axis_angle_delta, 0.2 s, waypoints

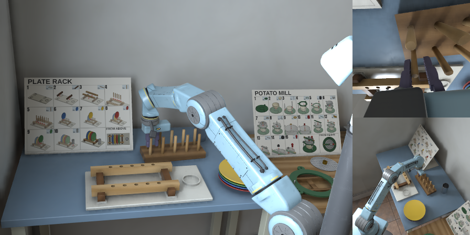R 702 -167 925, 0 0 -100, -51 -86 0, 23. Camera -153 886 1638, 52 -75 -40, -80 -60 6

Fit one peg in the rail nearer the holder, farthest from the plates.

position: 0.0 0.0 0.1; rotation: 1.00 0.08 0.00 0.5; gripper: 0.0
